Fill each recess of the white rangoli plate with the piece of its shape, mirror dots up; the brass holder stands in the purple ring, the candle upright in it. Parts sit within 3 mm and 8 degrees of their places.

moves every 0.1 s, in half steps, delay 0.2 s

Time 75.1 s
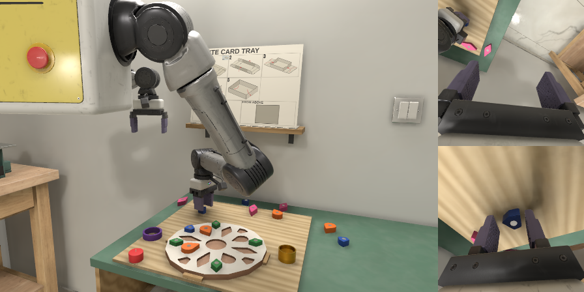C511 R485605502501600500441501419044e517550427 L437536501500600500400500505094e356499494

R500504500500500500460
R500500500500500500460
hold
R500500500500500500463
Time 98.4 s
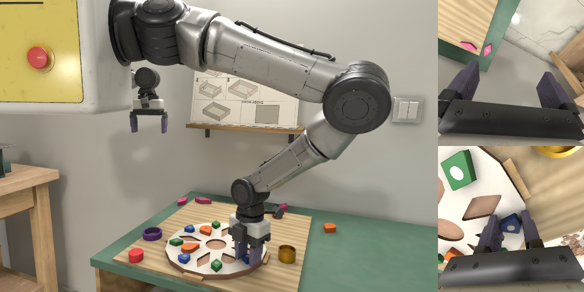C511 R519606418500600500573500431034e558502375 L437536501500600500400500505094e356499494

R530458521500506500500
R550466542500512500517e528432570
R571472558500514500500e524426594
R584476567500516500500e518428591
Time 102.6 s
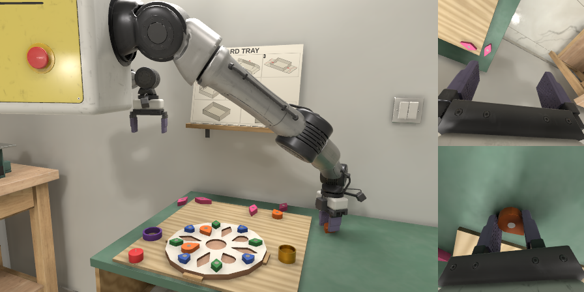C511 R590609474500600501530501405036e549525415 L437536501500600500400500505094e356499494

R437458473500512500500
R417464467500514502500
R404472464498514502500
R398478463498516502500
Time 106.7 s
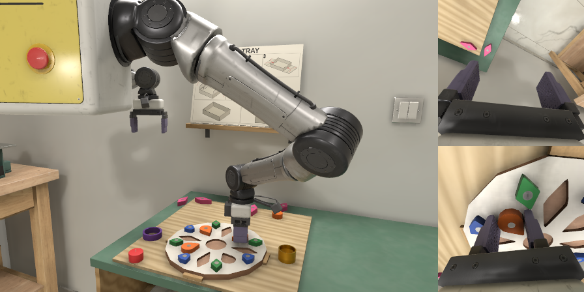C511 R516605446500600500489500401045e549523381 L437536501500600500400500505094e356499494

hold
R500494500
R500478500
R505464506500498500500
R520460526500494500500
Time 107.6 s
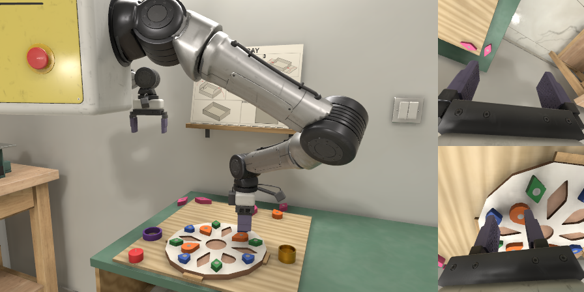C511 R520597452500600500493500400042e553518385 L437536501500600500400500505094e356499494

R558494585500484500500
R558500585500482500500
R558504583500482500500
R558510583500484500500
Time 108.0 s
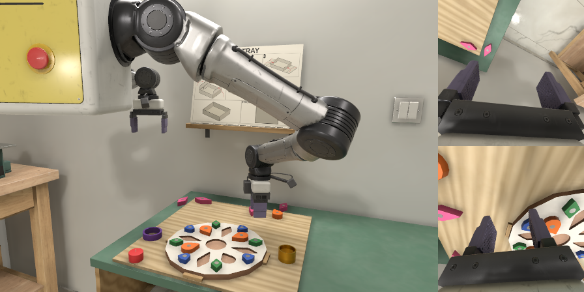C511 R532594469500600500505500400058e554519396 L437536501500600500400500505094e356499494

R555516579502486498500
R546520566502486498500
R535522551500488500500
R525524536500492500500
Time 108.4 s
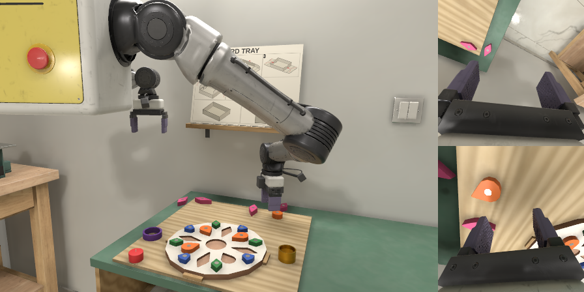C511 R543596485499600500517500401066e550525409 L437536501500600500400500505094e356499494

R516520523500496498500
R507512507502498498500
R502504502
hold
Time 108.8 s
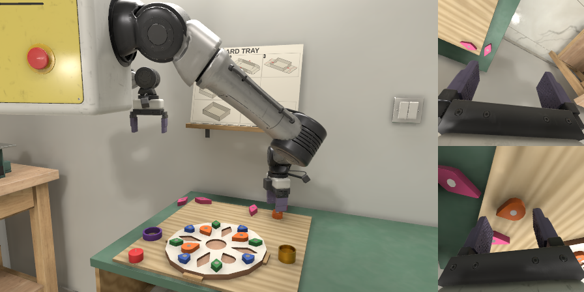C511 R550601495500600499524500403066e545528418 L437536501500600500400500505094e356499494

hold
R502512498500502500500
R504524498500504500500
R502526498
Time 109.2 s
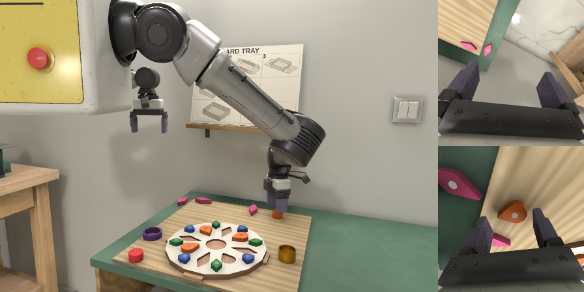C511 R551602495500600500525500403066e545528418 L437536501500600500400500505094e356499494

R500520500
R500514500
R500510500
hold
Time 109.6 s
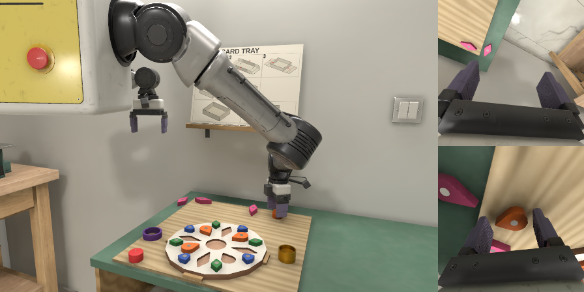C511 R551606495500600500523500403066e543530419 L437536501500600500400500505094e356499494

hold
R500500500500500500460
R500500500500500500460
R500500500500500500460
hold
R500500500500500500460
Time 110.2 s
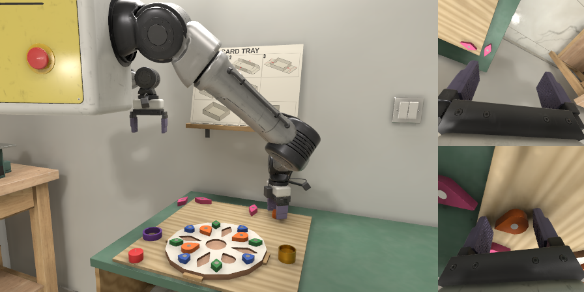C511 R551608495500600500523500403066e543531419 L437536501500600500400500505094e356499494

R500500500500500500460
R500500500500500500490
R500500500500500500490
R500496500500500500490
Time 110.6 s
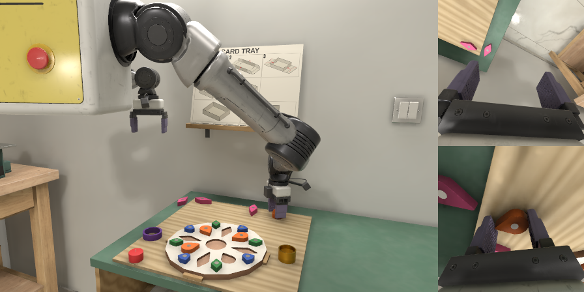C511 R551608495500600501523500403050e543531419 L437536501500600500400500505094e356499494

R500478500
R498460496
R488456477500498500500
R474462454500496500500e528478449
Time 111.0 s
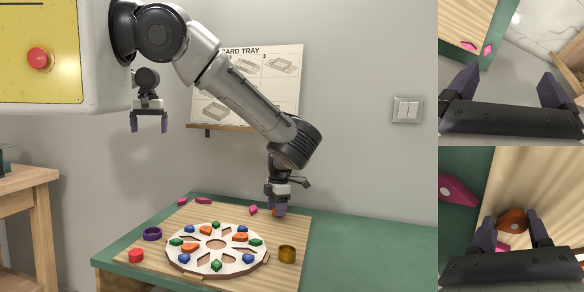C511 R551605495500600501523501403050e544530419 L437536501500600500400500505094e356499494

R460470431498496500500
R453474420498494502500
R450480414500494502500
R450486412500494502500
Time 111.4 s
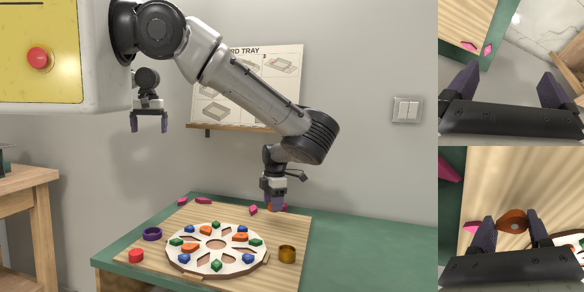C511 R544597484501600500526500403050e550525409 L437536501500600500400500505094e356499494

R446490410498494500500
R446492412498494500500
R448496412500494502500
R448500410500494502500e515462463
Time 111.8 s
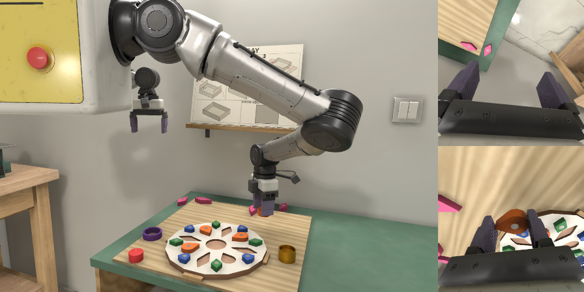C511 R533593466501600500530500405050e556515396 L437536501500600500400500505094e356499494

R448502410498494500500e509470465
R446504412498492500500e505476469
R448508412500492500500
R448512412500494500500
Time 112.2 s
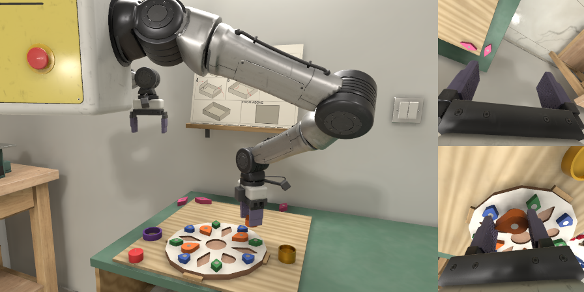C511 R523593449500600500534500406050e559506388 L437536501500600500400500505094e356499494

R450516416500494500500
R455518426
R464520439498496502500
R474522454
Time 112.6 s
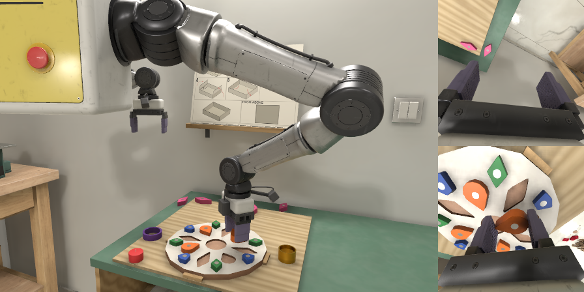C511 R511596429501600501539500408050e559504381 L437536501500600500400500505094e356499494

R486522475500498500500
R493520491
hold
R500504502
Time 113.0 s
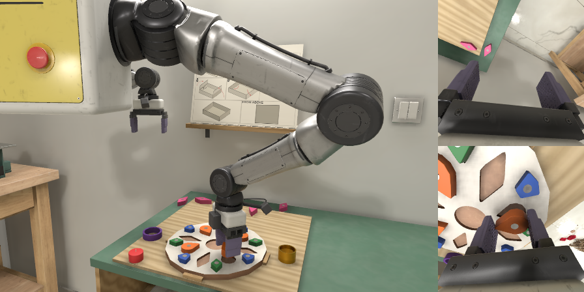C511 R506601421500600500541500409050e556508376 L437536501500600500400500505094e356499494

hold
hold
hold
R502504500500498500500
R502508500
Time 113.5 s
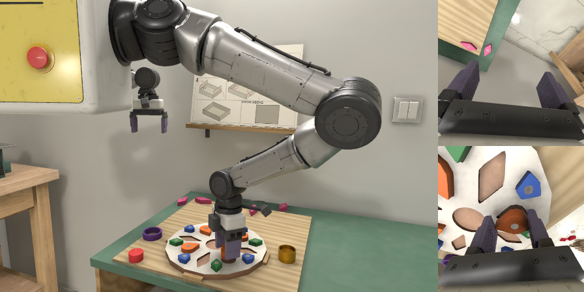C511 R506602421500600500541500409050e555509375 L437536501500600500400500505094e356499494

R500510502
R500508502
R500508500
R500508500
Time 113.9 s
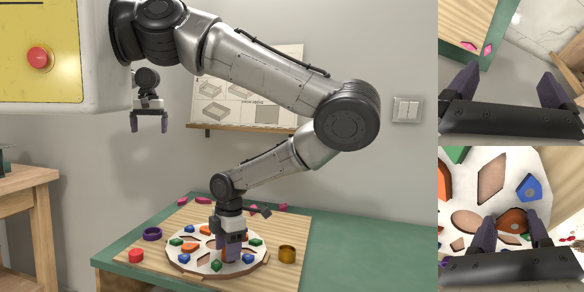C511 R506603421500600500541500409050e555510375 L437536501500600500400500505094e356499494

R500508500e493510493
R500508500
hold
R500500500
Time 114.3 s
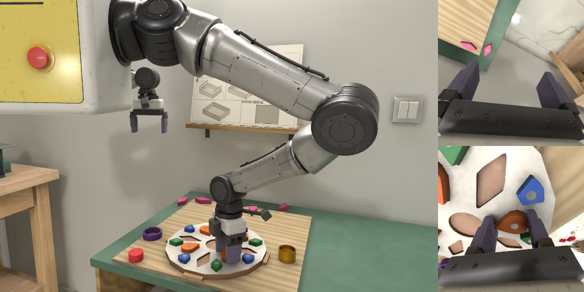C511 R506605421500600500541500409050e554512374 L437536501500600500400500505094e356499494

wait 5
R500500500500500500510
R500500500500500500506
hold
hold
hold
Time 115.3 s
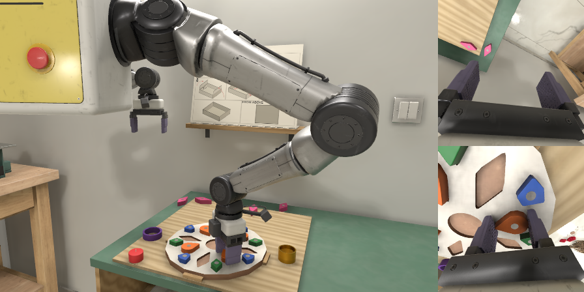C511 R506605421500600500541500409050e554512374 L437536501500600500400500505094e356499494

hold
hold
R500488500
R500470500
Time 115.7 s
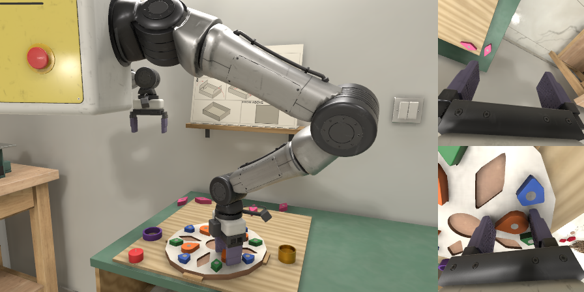C511 R506605421500600500541500409056e554512374 L437536501500600500400500505094e356499494

R498462518500502500500
R490468545500504500488
R482476574500508500500
R478480592500512500500
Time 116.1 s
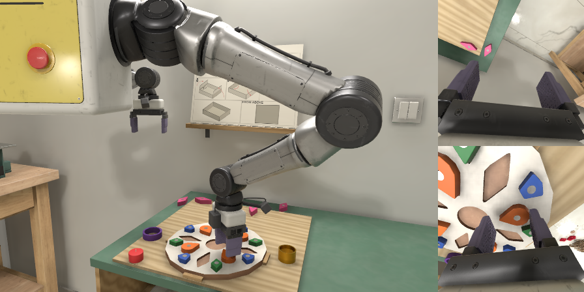C511 R506599423500600500541500409056e556509376 L437536501500600500400500505094e356499494

R477484600500514500500
R477488602500514500500e460578544
R477492602500512500500e454578552
R477494602500512500500
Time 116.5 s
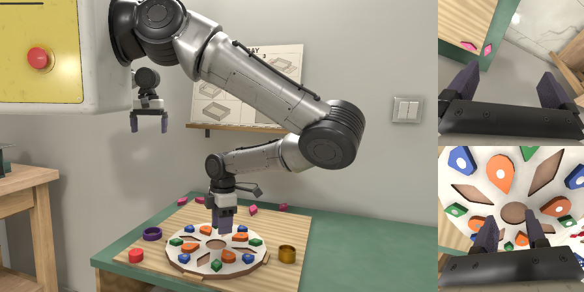C511 R501595443500600500532500405044e552520383 L437536501500600500400500505094e356499494

R477496604500512500500
R477498604500514500500
R477500602502514500500
R477500602502512500500
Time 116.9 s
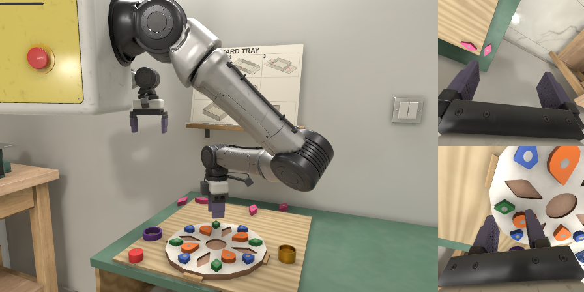C511 R497594465500600500523500403044e542535396 L437536501500600500400500505094e356499494

R477502602500512500500e443536579
R477504602500512500500e441530582
R477506600500514500500e441522582
R477508602502514498500
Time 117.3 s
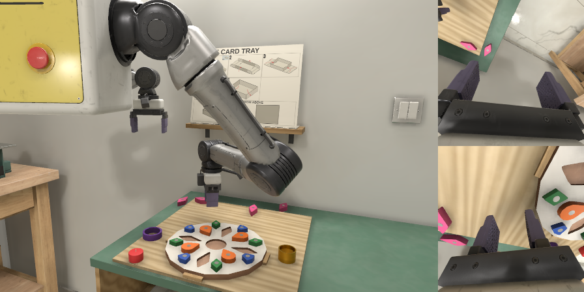C511 R492595487500600499514500401044e531544413 L437536501500600500400500505094e356499494

R479510600502512498500
R479514600502512500500
R480516590502512500500
R483518576502510500500
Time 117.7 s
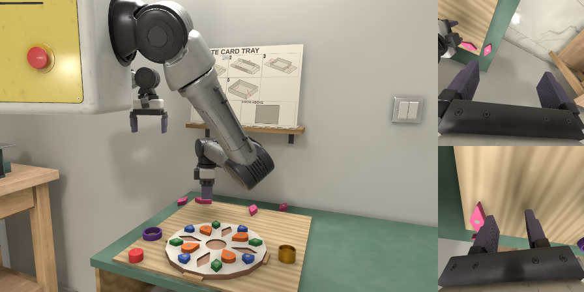C511 R488596507500600500506500400044e519547431 L437536501500600500400500505094e356499494

R489518555500508500500
R493518539500506500500
R496514522
hold
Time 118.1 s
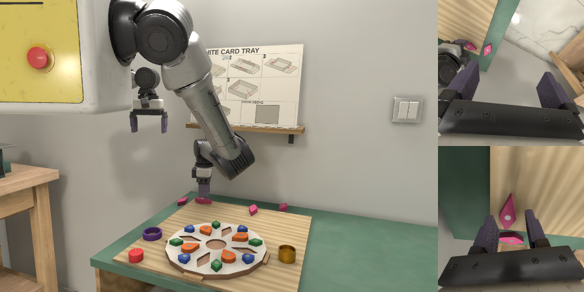C511 R484600524500600499497499400044e508545446 L437536501500600500400500505094e356499494

hold
hold
hold
R504508496
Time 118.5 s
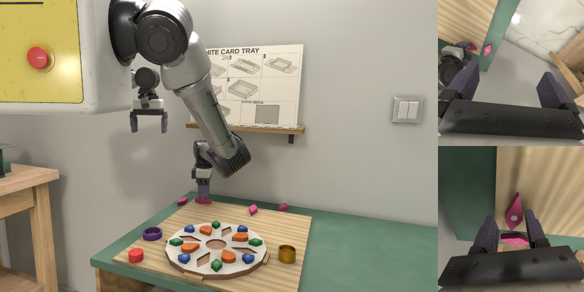C511 R484602526500600500497500400044e506545448 L437536501500600500400500505094e356499494

R507516491500502500500
R505524493
R502526498
R498520500
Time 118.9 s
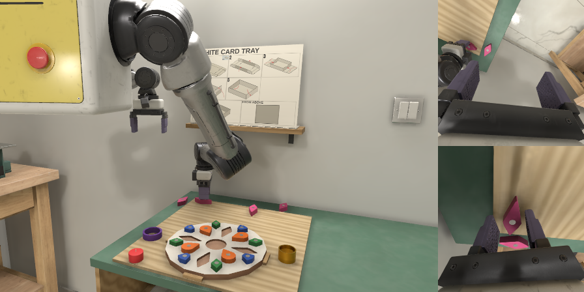C511 R485604525500600500496500400044e506545447 L437536501500600500400500505094e356499494

R500512500
R500506500
hold
hold
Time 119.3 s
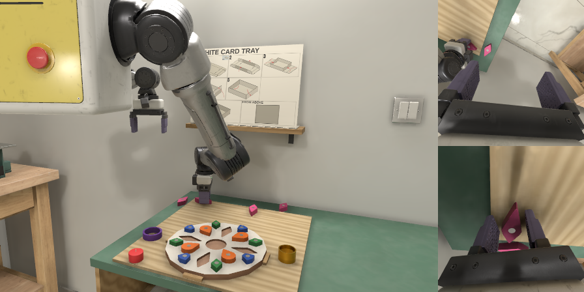C511 R485608525500600500496500400044e505546447 L437536501500600500400500505094e356499494

R500498500502500500460
R500498500500500500460
R500500500500500500460
R500500502500500500460
R500500500500500500467
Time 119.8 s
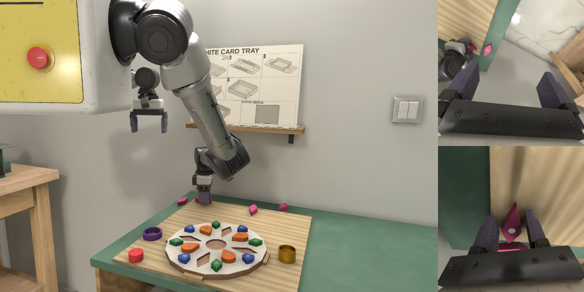C511 R485608525500600500496500400042e505546447 L437536501500600500400500505094e356499494

hold
R500498500
R500480500
R500460496
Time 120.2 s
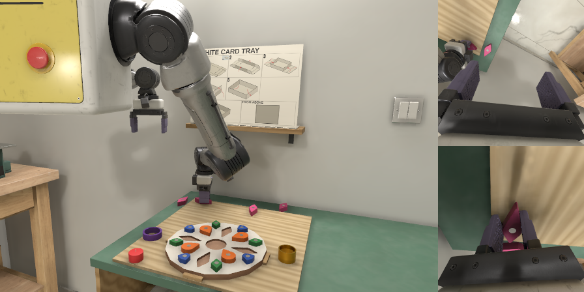C511 R484608525500600500496500400029e505546447 L437536501500600500400500505094e356499494

R500454474
R499460446
R497468416
R495474400
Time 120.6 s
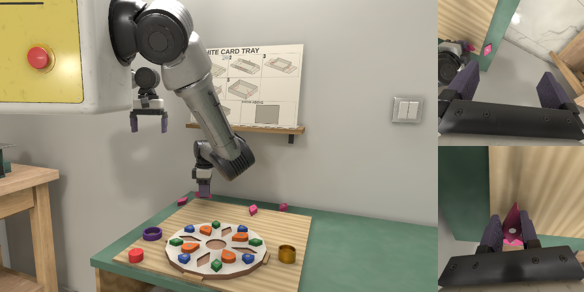C511 R484600522500600501496501400029e508546445 L437536501500600500400500505094e356499494

R497480394e541516414
R496486392e536514412
R496492390
R496496390
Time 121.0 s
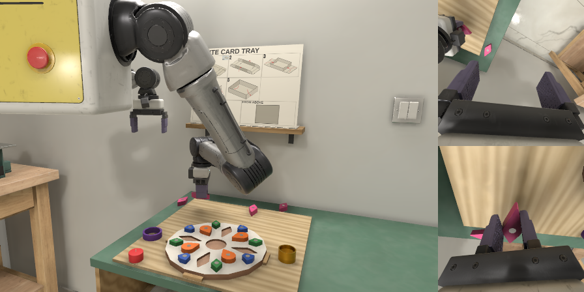C511 R483594501500600501496501400029e517549429 L437536501500600500400500505094e356499494

R496500390
R494504390
R494508392
R497510394e523486416
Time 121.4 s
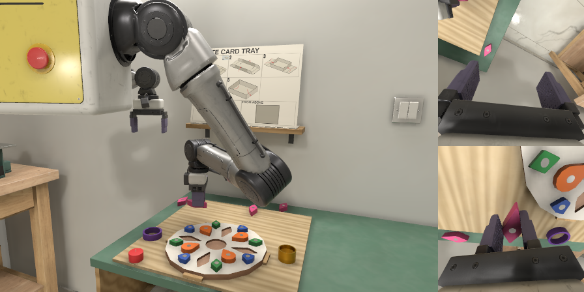C511 R482593478500600501496501400029e525549411 L437536501500600500400500505094e356499494

R497514398
R496520408
R497522426
R497524446
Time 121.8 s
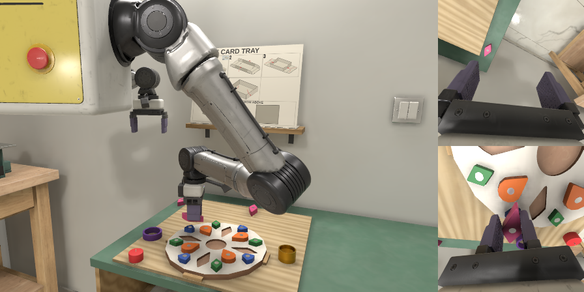C511 R481596455500600500496500400029e530546392 L437536501500600500400500505094e356499494

R497524468
R499520488
R500512498
hold
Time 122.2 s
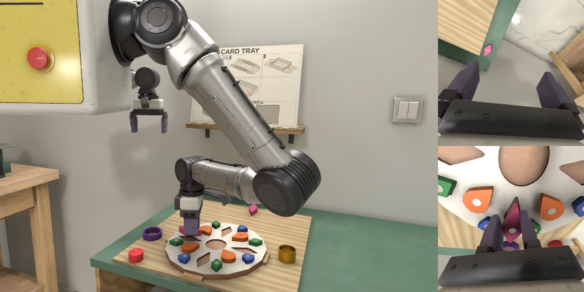C511 R480601445500600500496500400029e532543383 L437536501500600500400500505094e356499494

hold
hold
R500502500
R500506500
R500510500
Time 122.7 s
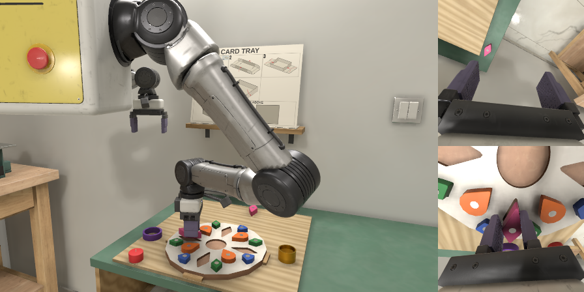C511 R480602445500600500496500400029e532543383 L437536501500600500400500505094e356499494

R500508500
R500508502
R500508500
R500508500
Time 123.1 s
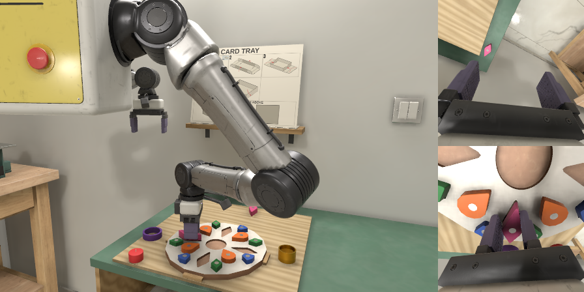C511 R480604445500600500496500400029e532544383 L437536501500600500400500505094e356499494

R500508500
hold
R500502500
hold
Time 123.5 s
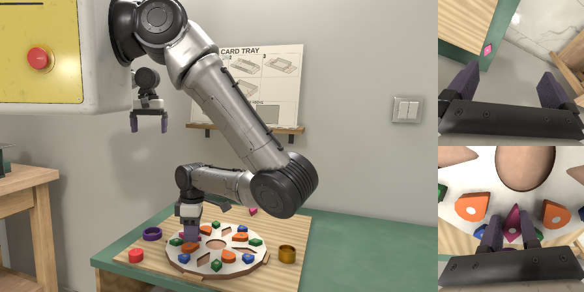C511 R480605445500600500496500400029e531544383 L437536501500600500400500505094e356499494

hold
R500500500500500500510
R500500500500500500506
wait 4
R500490500
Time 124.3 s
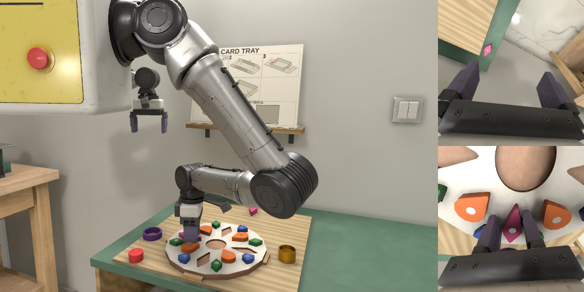C511 R480605445500600500496500400039e531544383 L437536501500600500400500505094e356499494

R500472500
R511460513500508500500
R529464534500526500500e503498508
R547470556500542500509e497506514
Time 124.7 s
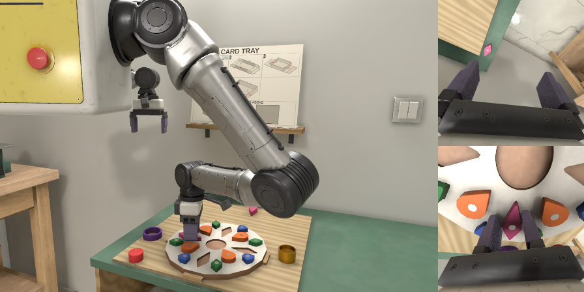C511 R480603445500600500496500400035e532544383 L437536501500600500400500505094e356499494

R560478571500552500500e494510523
R569484580500556500500e491512531
R571488582500558500500
R570494582500558500500
